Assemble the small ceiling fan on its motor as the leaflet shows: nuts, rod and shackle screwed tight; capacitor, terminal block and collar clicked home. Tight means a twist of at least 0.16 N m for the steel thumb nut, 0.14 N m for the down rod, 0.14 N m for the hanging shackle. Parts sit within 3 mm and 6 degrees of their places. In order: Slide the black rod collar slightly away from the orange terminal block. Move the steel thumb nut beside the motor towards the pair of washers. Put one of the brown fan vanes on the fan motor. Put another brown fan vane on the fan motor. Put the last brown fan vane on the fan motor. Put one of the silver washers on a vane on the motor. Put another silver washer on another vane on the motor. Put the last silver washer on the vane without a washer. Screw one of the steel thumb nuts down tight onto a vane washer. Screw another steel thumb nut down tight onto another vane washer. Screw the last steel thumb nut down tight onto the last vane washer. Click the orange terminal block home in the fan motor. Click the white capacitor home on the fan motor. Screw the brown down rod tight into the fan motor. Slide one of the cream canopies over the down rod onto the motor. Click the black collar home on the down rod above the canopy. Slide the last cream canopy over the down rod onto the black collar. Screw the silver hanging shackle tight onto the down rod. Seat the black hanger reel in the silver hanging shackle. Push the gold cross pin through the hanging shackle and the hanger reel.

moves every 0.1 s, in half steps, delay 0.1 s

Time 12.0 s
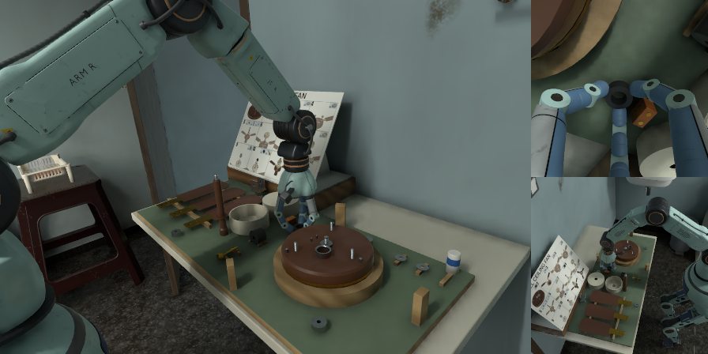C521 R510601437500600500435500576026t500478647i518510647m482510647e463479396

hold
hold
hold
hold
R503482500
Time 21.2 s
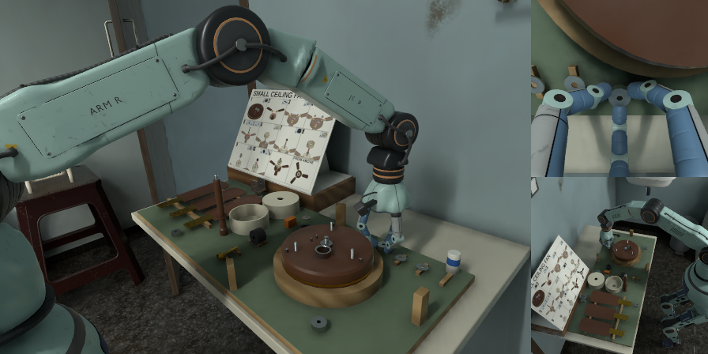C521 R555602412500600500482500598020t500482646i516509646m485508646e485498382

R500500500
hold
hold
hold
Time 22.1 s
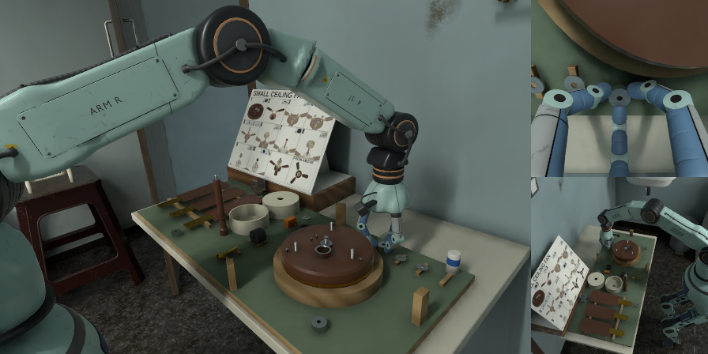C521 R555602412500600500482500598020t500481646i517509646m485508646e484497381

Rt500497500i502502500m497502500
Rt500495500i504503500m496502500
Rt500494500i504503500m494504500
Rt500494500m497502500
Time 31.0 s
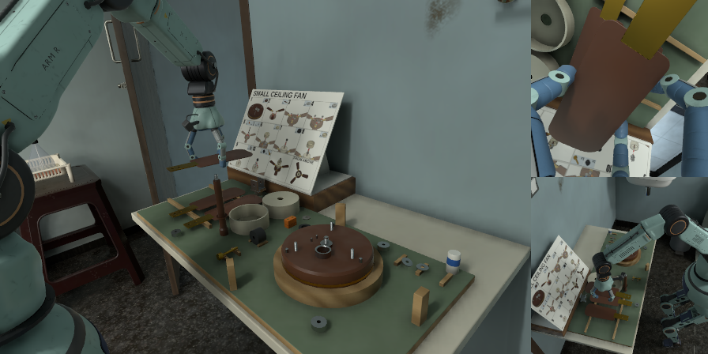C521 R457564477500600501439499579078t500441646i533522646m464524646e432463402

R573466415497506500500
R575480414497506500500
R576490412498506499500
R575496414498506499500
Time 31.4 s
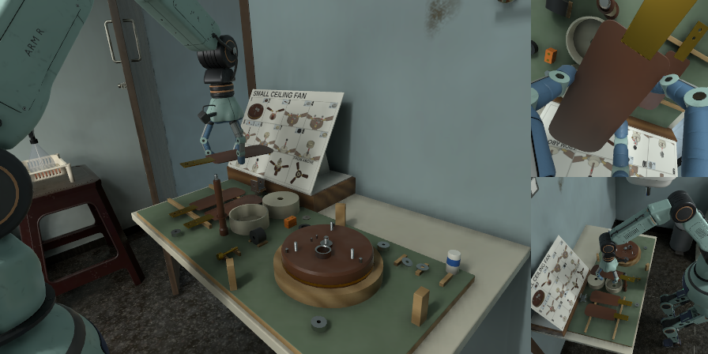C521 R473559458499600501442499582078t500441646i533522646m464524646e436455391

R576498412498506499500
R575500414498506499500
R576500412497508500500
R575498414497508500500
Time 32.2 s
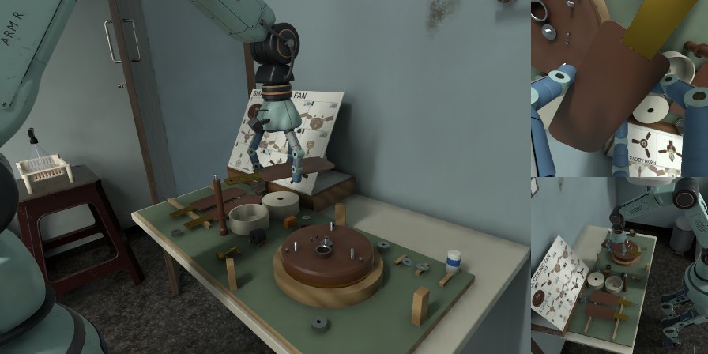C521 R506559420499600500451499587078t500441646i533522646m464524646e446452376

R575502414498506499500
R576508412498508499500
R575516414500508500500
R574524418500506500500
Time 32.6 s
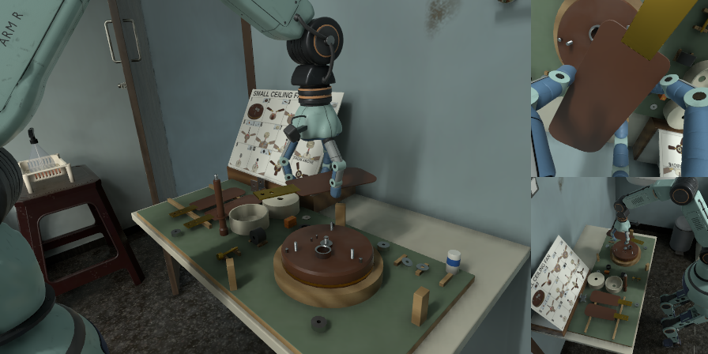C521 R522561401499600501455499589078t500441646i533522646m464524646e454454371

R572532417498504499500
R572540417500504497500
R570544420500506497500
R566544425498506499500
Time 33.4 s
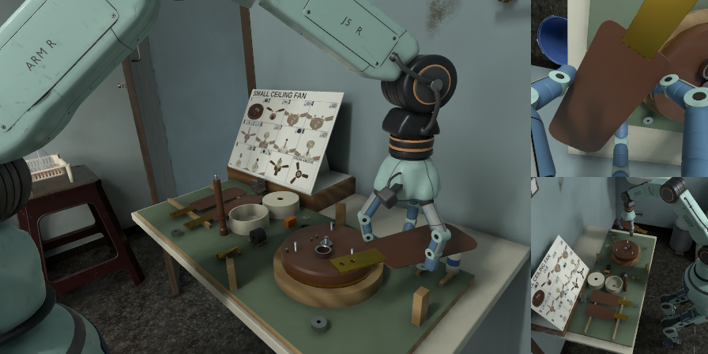C521 R550578369499600500461499592078t500441646i533522646m464524646e477471361

R530520465
R517510483
hold
hold
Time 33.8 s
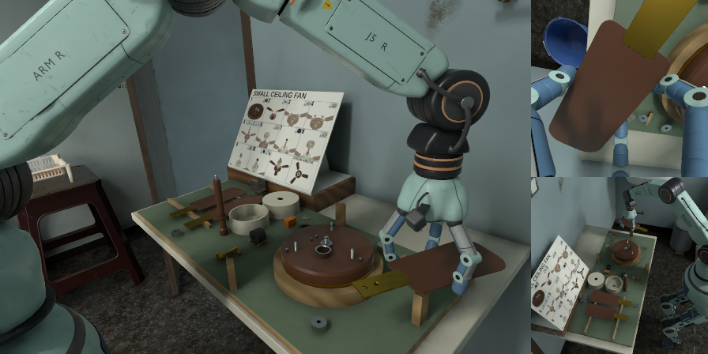C521 R555581364500600500462500592078t500441646i533522646m464524646e480474358

hold
R500500500497532497500
R500504500495564496500
R497506500494576498500
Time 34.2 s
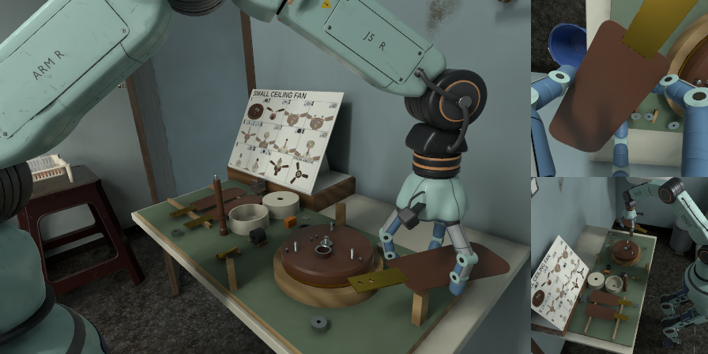C521 R555581364501600499484502599078t500441646i533522646m464524646e479474359

R497504500496576499500
R500504500496574499500
R500504500496576499500
R500504500494576501500
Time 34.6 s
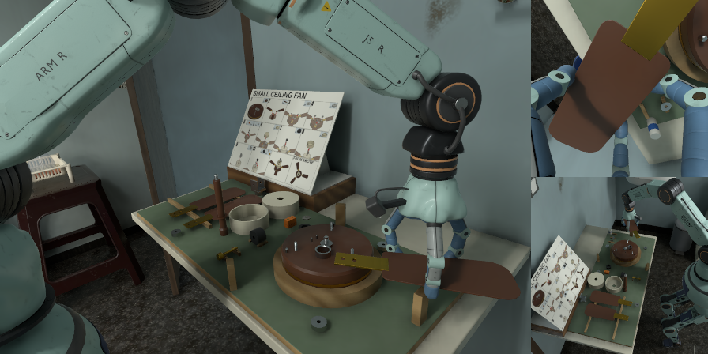C521 R554582364500600495540504592078t500441646i533522646m464524646e480475360

R500506500494572501500
R500514500494554501500
R500518500496532502500
R502512501496514502500
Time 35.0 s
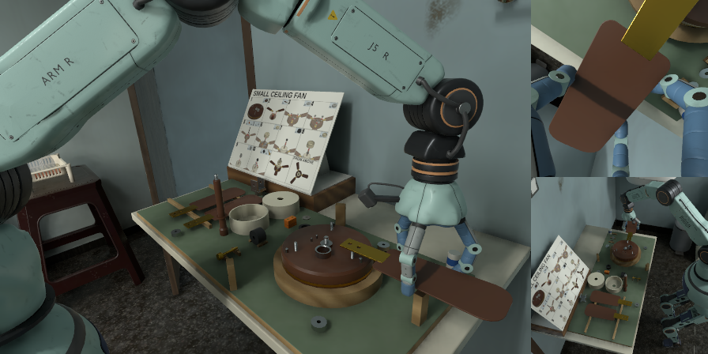C521 R554585364496600492573508568078t500441646i533522646m464524646e482478360

hold
R500500500500500500500
hold
hold
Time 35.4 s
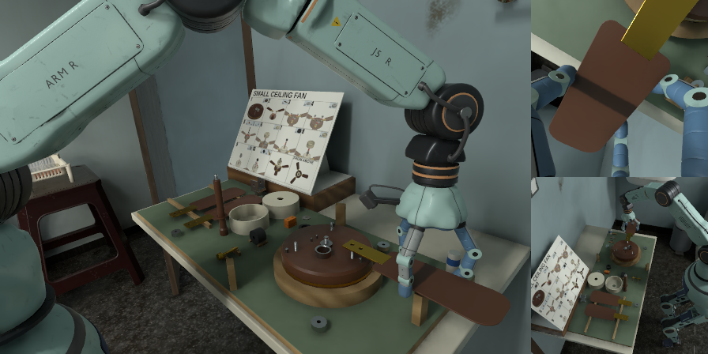C521 R554585364496600492574509567078t500441646i533522646m464524646e483479361

R500502500
R500504500
R500506500
R500504500
R500504500502500501500
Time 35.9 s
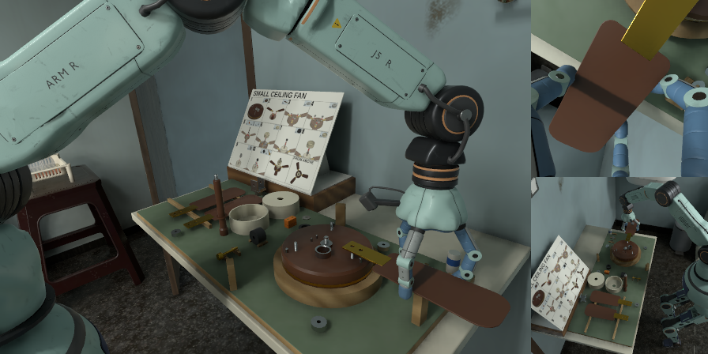C521 R554587364496600492574509567078t500441646i533522646m464524646e483479361

R500506500
R500506500
R500506500
hold
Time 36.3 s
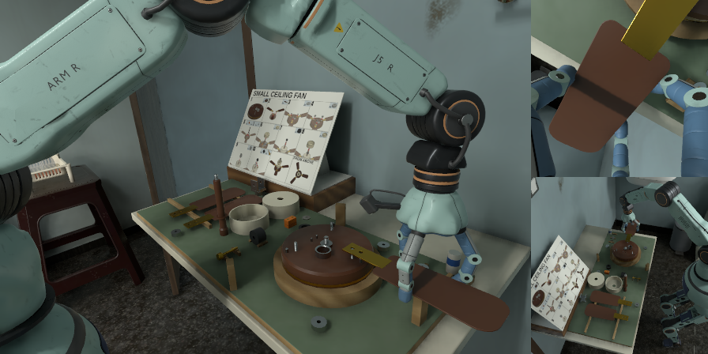C521 R554588364495600492574508567078t500441646i533522646m464524646e484480361

hold
hold
R500502500
R500506500
R500508500
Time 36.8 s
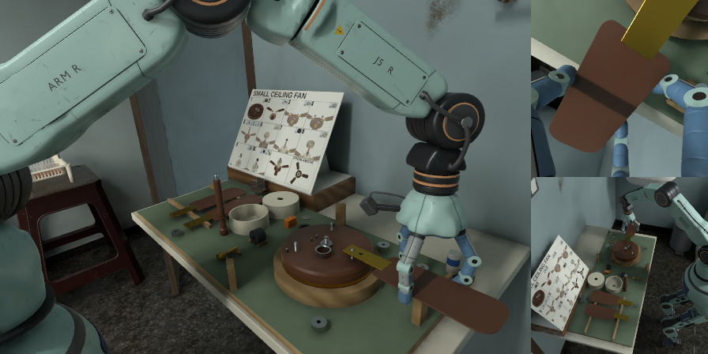C521 R554589364495600492574508567078t500441646i533522646m464524646e484481361

R500508500
R499508502
R500508500
R500508500
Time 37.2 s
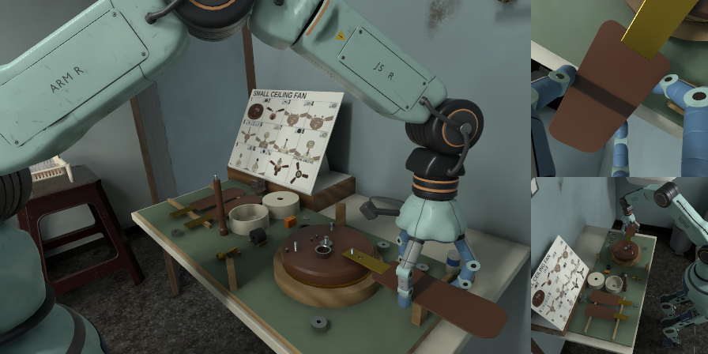C521 R554591364495600492574509567078t500441646i532521646m464524646e484482361

R500508500
hold
hold
R502500501
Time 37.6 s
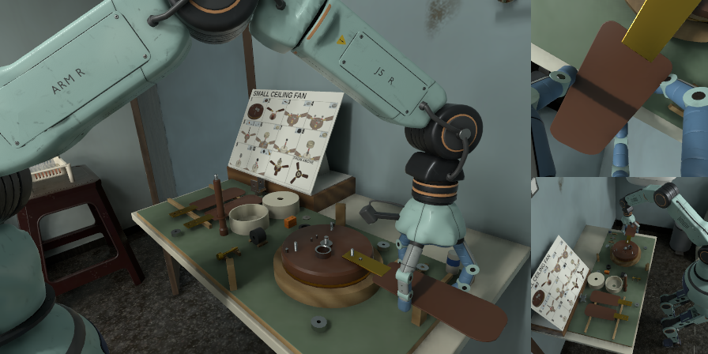C521 R554592364495600492574508567076t500442646i532520646m465523646e485482361

hold
R500500500t500495499i504502500m497502500
hold
Rm496502500
Rt500495499i503503500m496502500
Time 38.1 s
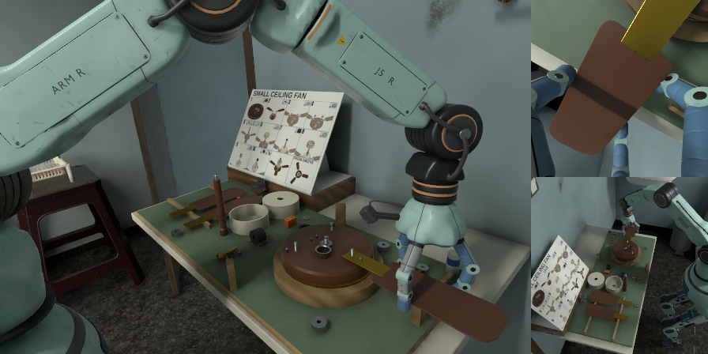C521 R554592364495600492574508567082t500438646i535522646m463525646e485482361

Rt500498500i503502500
Ri504502500
Rt500501501i504501501m499499501
Rm499499501
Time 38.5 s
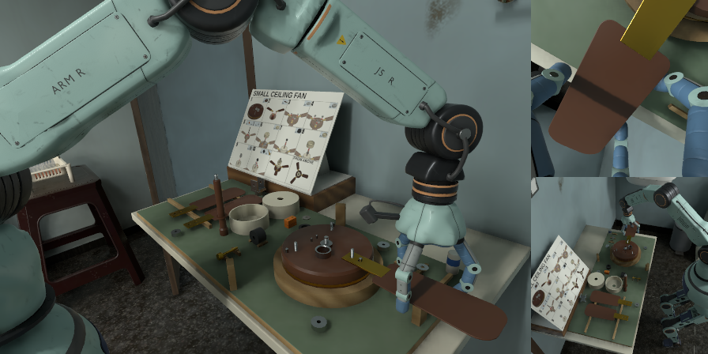C521 R554592364495600492574509567090t500436646i540524646m459526646e485482361

Ri503500501m499499501
Ri502500500m499499500
hold
hold
R503498503501500498500t500499500
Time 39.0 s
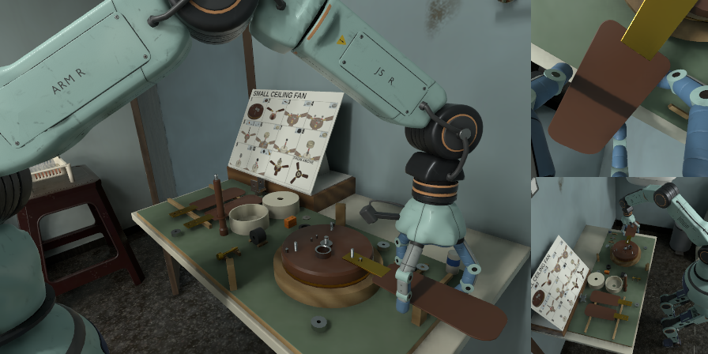C521 R554592364495600492574509567091t500436646i542524647m458525647e485482361

R505496504505500497500
R503492503508500496500
R502486501508500496500
R502480501507500495500
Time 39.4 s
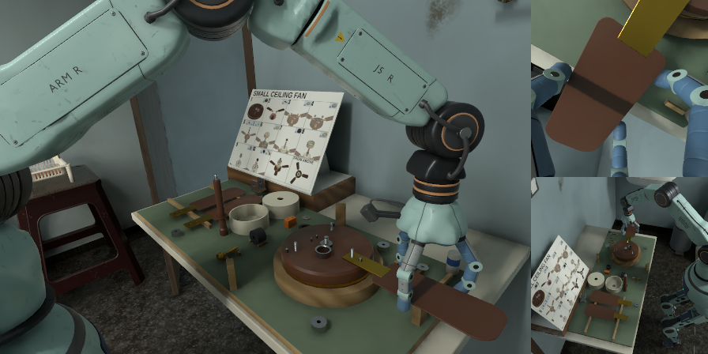C521 R555590365498600498574503567092t500435646i542524647m458524647e484480360

R502478501507500495500
R500484500t500500501
hold
hold
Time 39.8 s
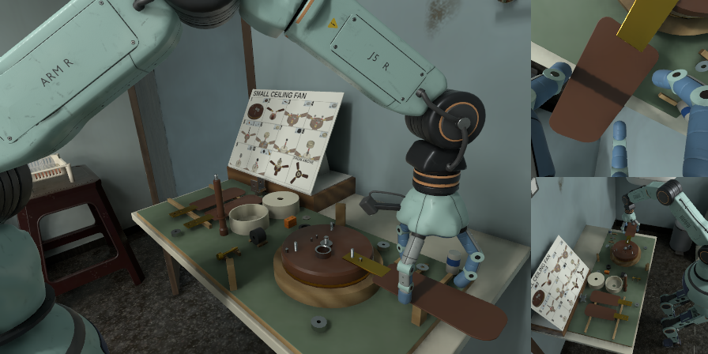C521 R555587365500600500574500567092t500435647i542524647m458524647e482478359

Rt500498500
R497496503
R489480514500496500500
R475464528500490500500
R452464554500484500500
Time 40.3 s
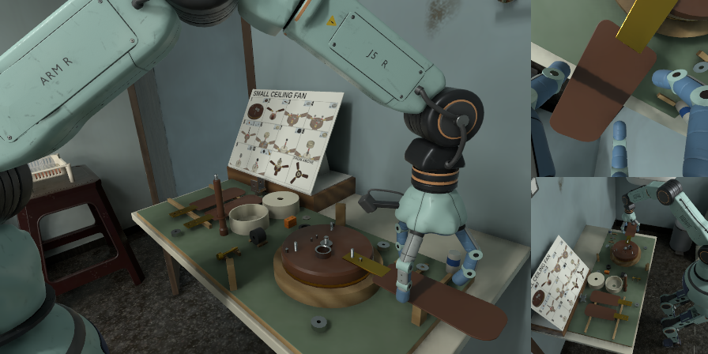C521 R554584367500600500573500569093t500433647i542524647m458524647e479474360

R433476577500478500500
R424488588500474500500
R419494591500472503500
R418494593500470503500
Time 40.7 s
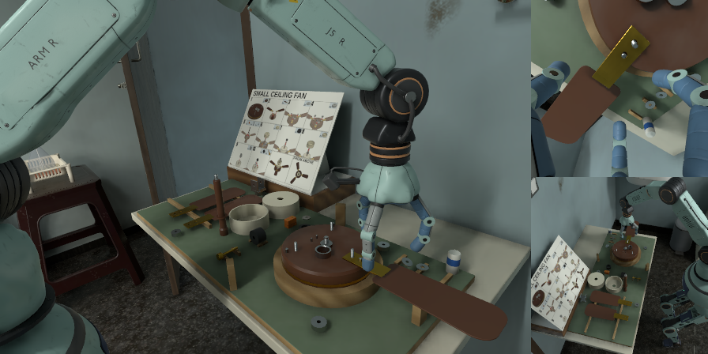C521 R539580384501600500560500580093t500433647i542524647m458524647e469465369

R420494592502468501500
R419496594502464501500
R418496593502462501500
R418496593500464500500
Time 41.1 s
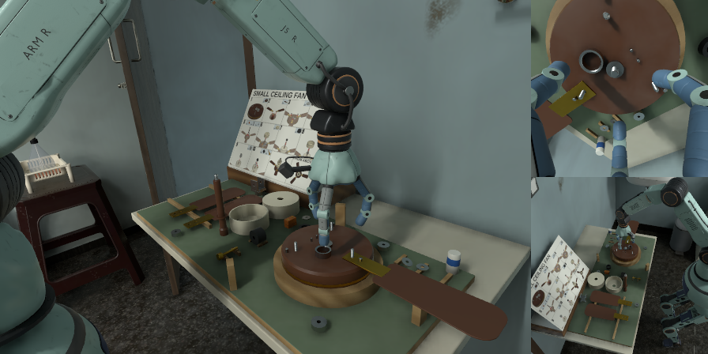C521 R521579404500600500538500593093t500433647i542524647m458524647e459460376

R418496593500462500500
R419498594500460503500
R420500592500462503500
R420506592502462501500
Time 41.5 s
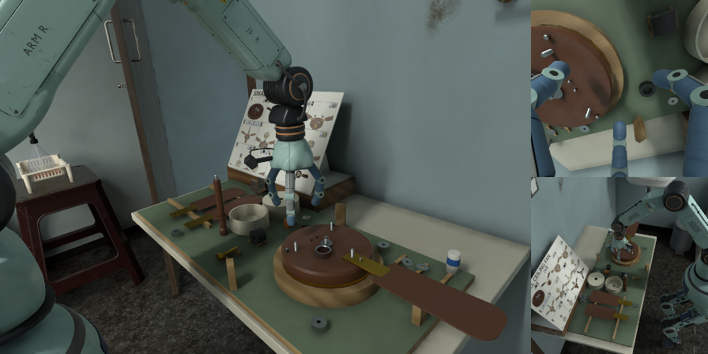C521 R503578424500600500510500600093t500433647i542524647m458524647e451459384

R418510593502460501500
R419512591502462501500
R420514592502462501500
R420516592502462501500
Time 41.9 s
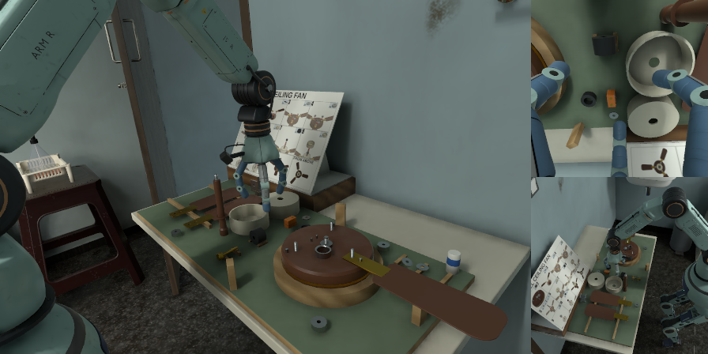C521 R485580444500600500480500598093t500433647i542524647m458524647e444461394

R420518590502464501500
R419518594502466501500
R419516594502468501500
R419516591502470501500
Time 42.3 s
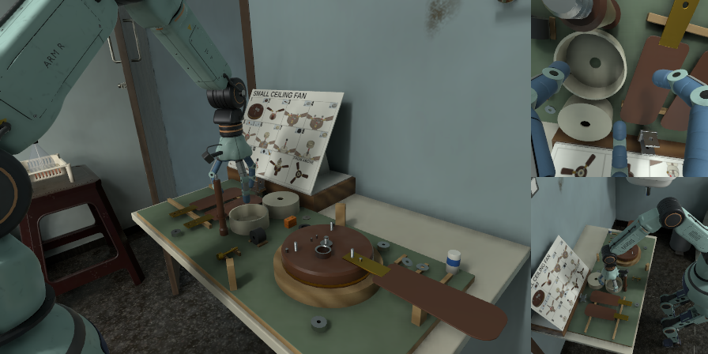C521 R465584467500600500452500588093t500433647i542524647m458524647e438468405

R421516588502470501500
R425516586500474500500
R432516578500480500500
R447512563502484501500
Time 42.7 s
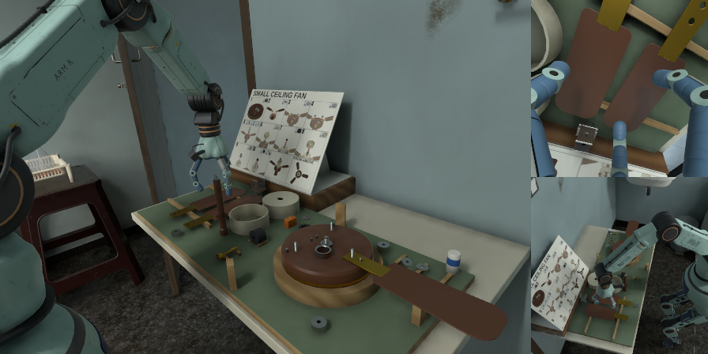C521 R451587483500600499438501578093t500433647i542524647m458524647e431477416

R461508545502488501500
R478504524
hold
hold
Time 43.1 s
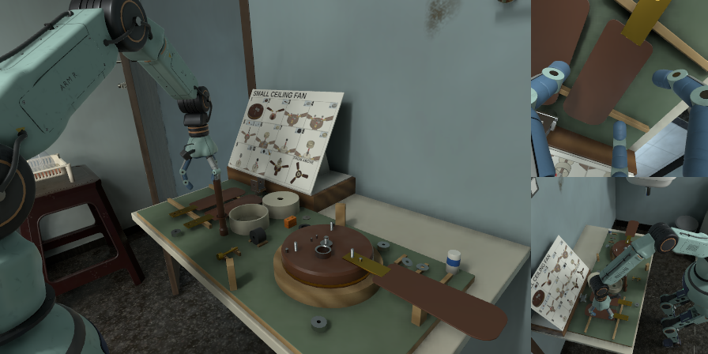C521 R443589492500600499432500574093t500433647i542524647m458524647e429481419

hold
hold
R499520502
R496540505
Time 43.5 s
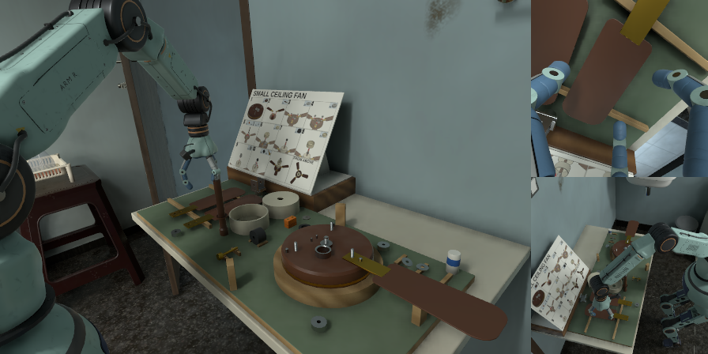C521 R443590491500600500433500574093t500433647i542524647m458524647e429482419

R497550503
R499548502
R500540500
R500530500
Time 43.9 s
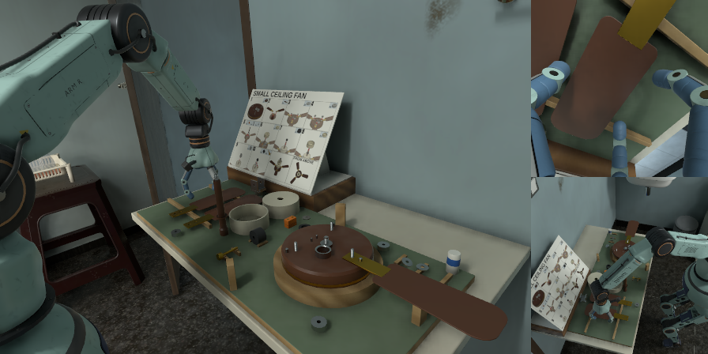C521 R443599492500600499432500574093t500433647i542524647m458524647e429488423

R500516500
R500506500
Rm499500501
R500502500500500500500m498500501
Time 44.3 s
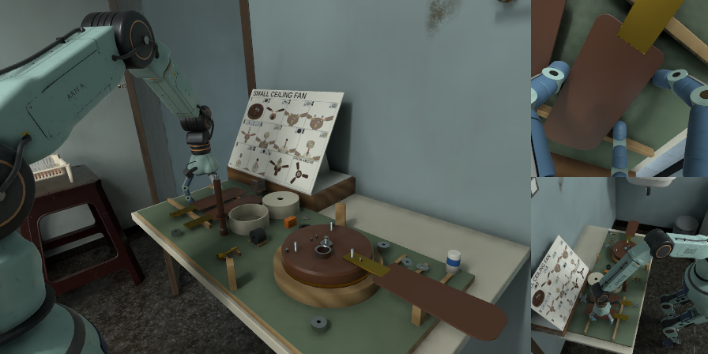C521 R443602492500600500433500574093t500433647i542524647m458524646e429489423

hold
Rt500513500i496497500m504497500
R500500497t500520500
Rt500506500i496497500
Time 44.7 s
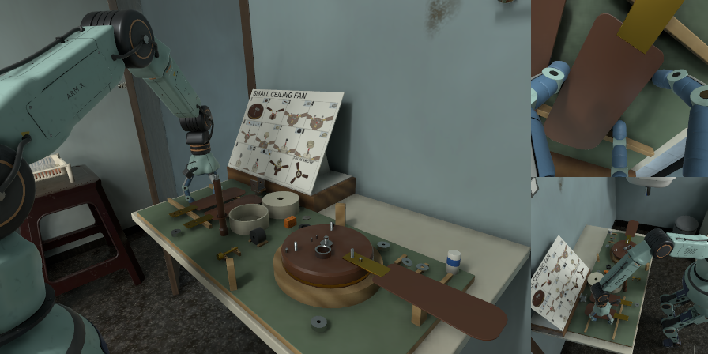C521 R443602492500600500432500574087t500440647i540524647m459524647e429488423

R498500499i496497500m504497500
hold
Ri496496500
R500500500t500506500i499498500m501499500
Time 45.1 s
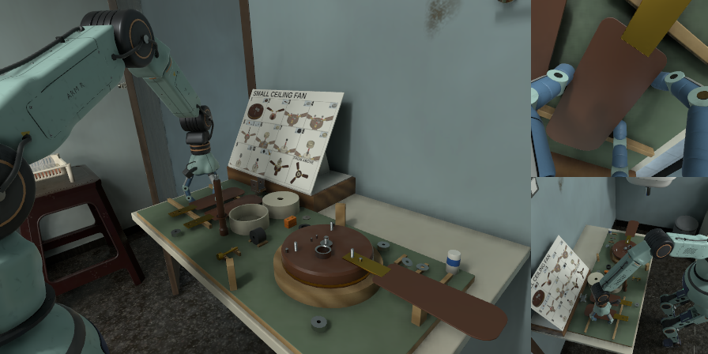C521 R443602492500600500433500574086t500438647i538523647m460524647e429488423

Rt500510500i495496499m506496499
Ri495495499
hold
Ri496495499
hold
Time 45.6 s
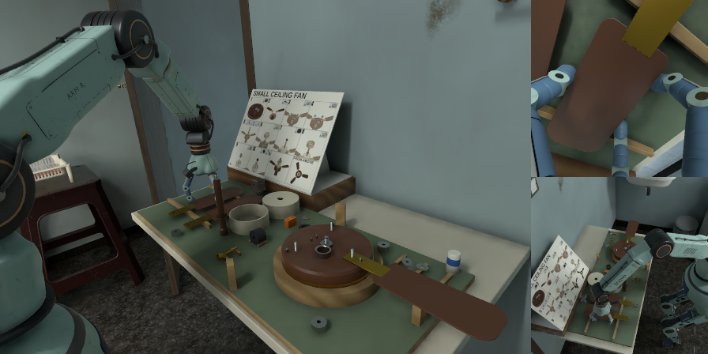C521 R443602492500600500433500574082t500440646i536523647m462524646e429488423

hold
R500480500
R500460497
R502444491500504500500
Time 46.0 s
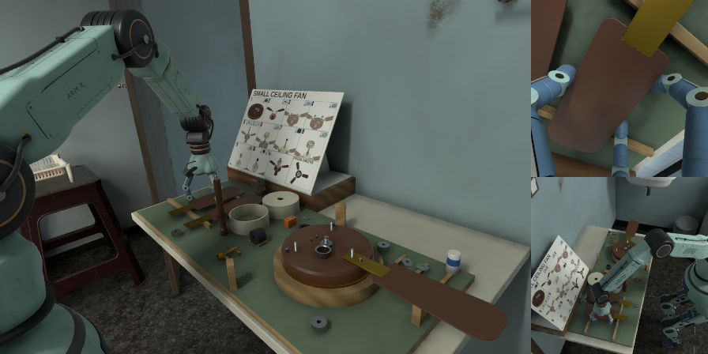C521 R443598492500600500433500574081t500441646i535523646m463524646e429486422

R503432484500508500500
R506420474500510500500
R508410465500512500500
R511404458500514500500
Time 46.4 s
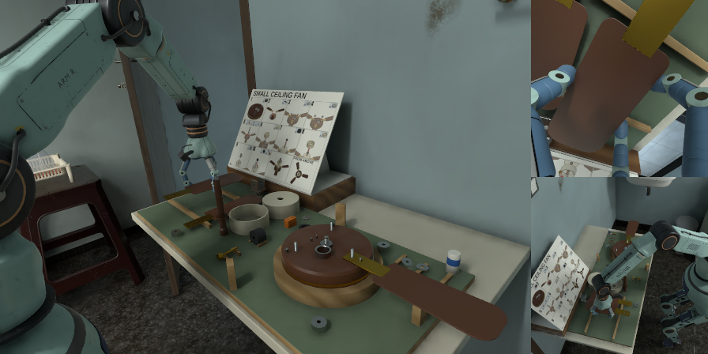C521 R444581486500600501438499579081t500441646i535523646m463524646e429473413

R516402451497516500500
R534412445497518500500
R555426439497518500500
R574450437499520502500
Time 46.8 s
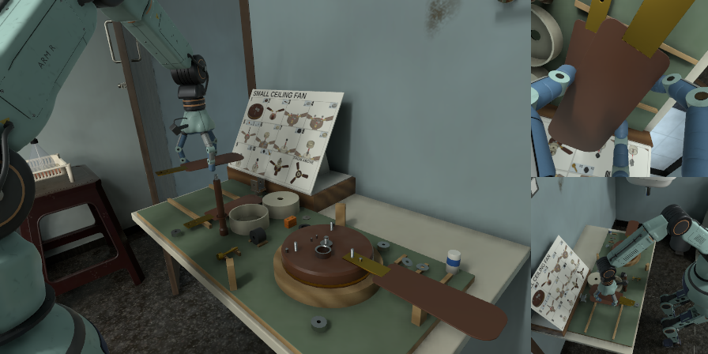C521 R450564476500600501447499585080t500441646i535523646m463524646e429460400

R587474439500522500500
R596490441498522499500
R598496445498520499500
R599500444498520499500
